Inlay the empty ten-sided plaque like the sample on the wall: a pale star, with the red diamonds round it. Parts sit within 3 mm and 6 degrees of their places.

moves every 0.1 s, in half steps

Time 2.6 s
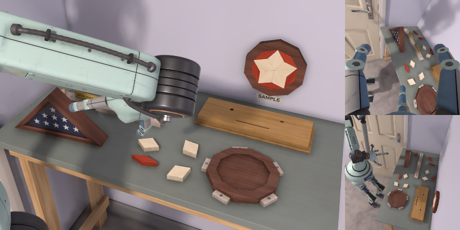C537 R475608401456557569588511546142t500418647i571541647m429541647e423546336

Rt500501500i499500500m501500500
R500504504500498502500t500512500i490494500m510494500
R503510508499496506500
R506522517495492511500t500511499i491495499m509495499
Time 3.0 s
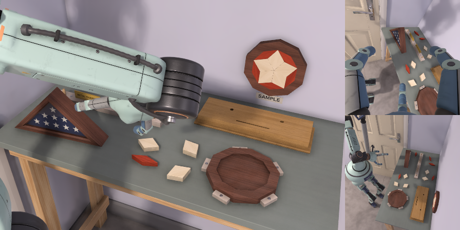C537 R475610402453556568587514548126t500429647i561535647m439535647e425545336

R507536527492486517500t500507499i491495499m509495499
R511552539488482516500t500506500i490495500m510495500
R514564549483478510500t500505500i490494500m510494500
R512564551480476502500t500506500i489494500m511494500
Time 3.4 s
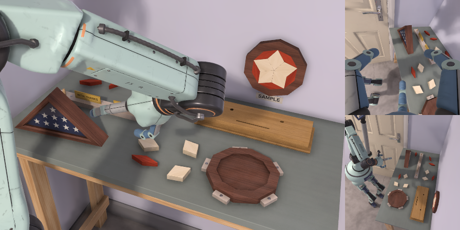C537 R477621411438558553576528558104t500437647i551529647m449529647e445545342

R510562549479476492500t500507500i490494500m510494500
R509558545480476482500t500508500i490494500m510494500
R507554541483478478500t500508500i490494500m510494500
R507552540483480476500t500508500i490494500m510494500
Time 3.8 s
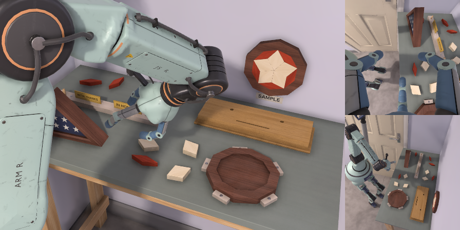C537 R479634420439572532569528567080t500446646i539523647m461522647e458548351

R507552540485482474500t500509500i490494500m510494500
R507552540487482473500t500510500i490494500m510494500
R504552536489482473500t500512500i491495500m509495500
R504552534491482471500t500512500i496497500m504497500
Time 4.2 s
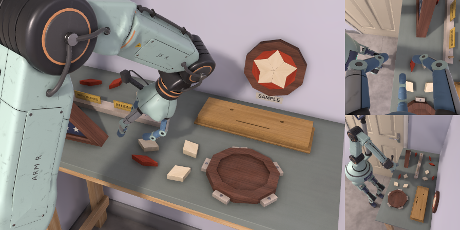C537 R481646428451586516563522574054t500459647i528516647m472516647e463551359

R504550534490482469500t500512500i497498500m503498500
R504548532492482469500t500502500i496498499m504498499
R503548530494482468500t500508498i485492495m515492495
R503548526496482468500t500504499i496498499m504498499
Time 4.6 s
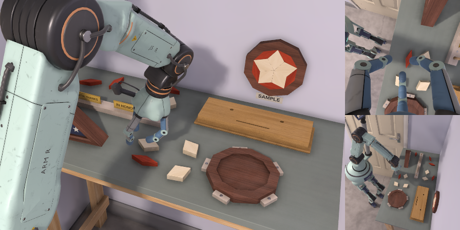C537 R483658435471596505556512582036t500468646i520511644m480511645e463553366

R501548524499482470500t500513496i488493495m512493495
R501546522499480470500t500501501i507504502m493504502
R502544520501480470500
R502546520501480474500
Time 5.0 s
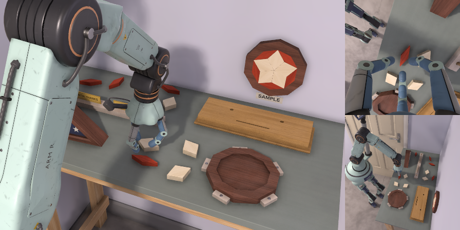C537 R484668440493600502545501589038t500472646i522513645m477513645e462555372

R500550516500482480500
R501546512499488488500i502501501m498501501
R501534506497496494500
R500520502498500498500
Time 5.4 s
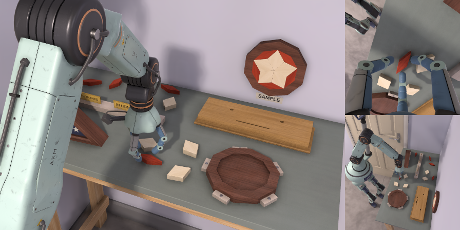C537 R484677442500600500538500592043t500471646i525515647m475515647e462559378

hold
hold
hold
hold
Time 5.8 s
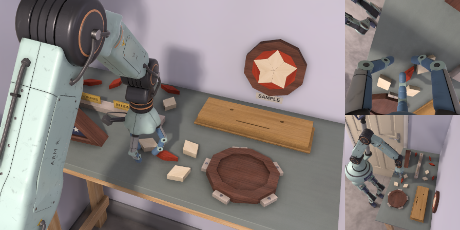C537 R484677442500600500538500592043t500471646i526515647m474515647e463559379

R504494502500502500500
R508488503502506500500
R512488503504514500500
R514492502508524497500
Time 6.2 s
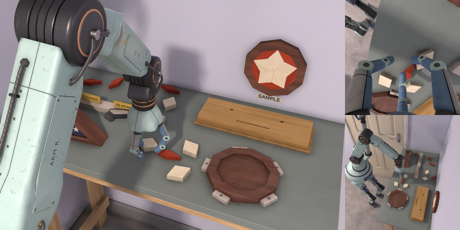C537 R486675442501600502545498589043t500471646i526515647m474515647e463559377

R512496503510530497500
R510498501510532499500
R510498503508534499500
R510498503508534499500
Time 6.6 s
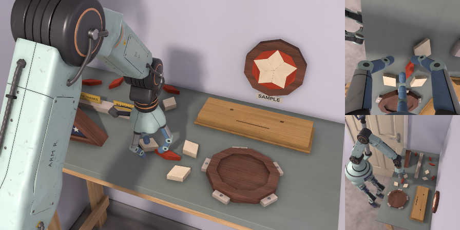C537 R489674443504600509566491575043t500471646i526515647m474515647e463557375

R510500503506534499500
R512500501504534502500
R512500503502534504500
R510500503500534504500
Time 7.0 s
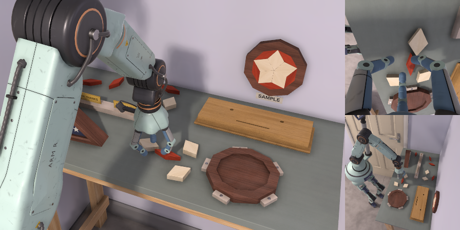C537 R491674444505599510583491555043t500471646i526515647m474515647e463557375

R510502503498534504500
R511502505496534504500
R511502505495534505500
R511502505493534507500
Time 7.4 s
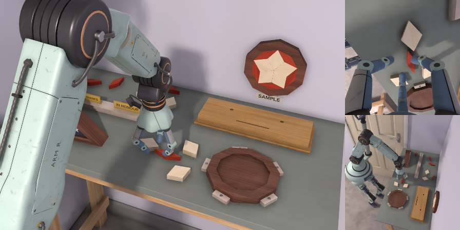C537 R493675444503600506595495531043t500471646i526515647m474515647e465559377

R512504503493532507500
R512508503493530505500
R508510503492522503500
R506510503496512502500
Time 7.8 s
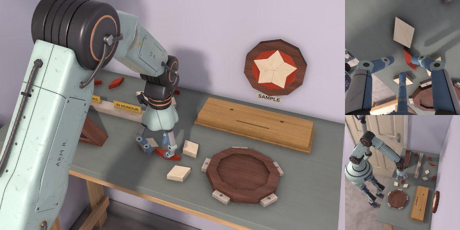C537 R496676445500600500599500512043t500471646i526515647m474515647e467562381

R502508500498506500500
hold
R500500500
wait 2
R502502502
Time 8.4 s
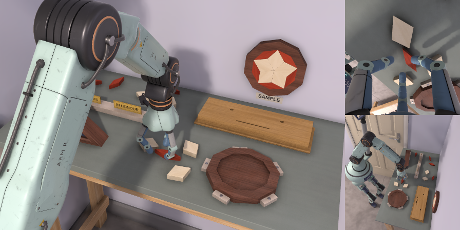C537 R496677445500600500599500511043t500471646i526515647m474515647e467563382

R506506503
R513510507
R519512508500498500500
R517516506
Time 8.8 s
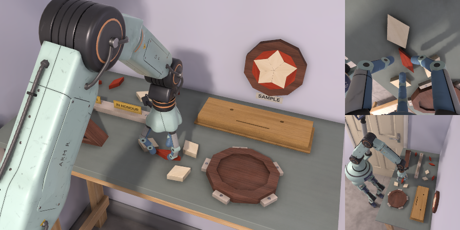C537 R498679446500600500599500511043t500471646i526515647m474515647e469565383

R511518505
R504516502
R502512500
hold
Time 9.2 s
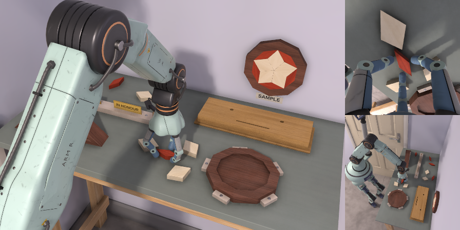C537 R500682447500600500599500512043t500471646i526515647m474515647e470566385

hold
hold
Rt500505500i496497500m504497500
hold
Ri496497500m504497500
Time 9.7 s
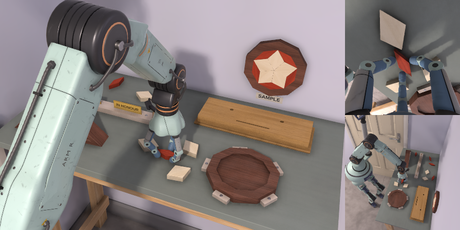C537 R500682447500600500599500512035t500475646i523513647m477513647e470566385

Rt500505500i495498500m505498500
Rt500502500i496498499m504498499
Rt500505498i493496497m507496497
Rt500505498i493496497m507496497
